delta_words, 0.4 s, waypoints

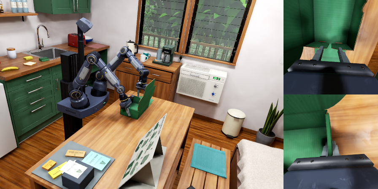R -11 871 1391, 41 89 -18, -40 0 -92, 9. L 76 812 1619, -1 99 -11, -92 3 40, 49. Base. Camera 899, 4 44 90, 99 -10 0

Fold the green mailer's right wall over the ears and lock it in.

R left 1 down 18 tipleft 1 close 1 L left 1 down 9 tipaway 0 open 3 B500500500
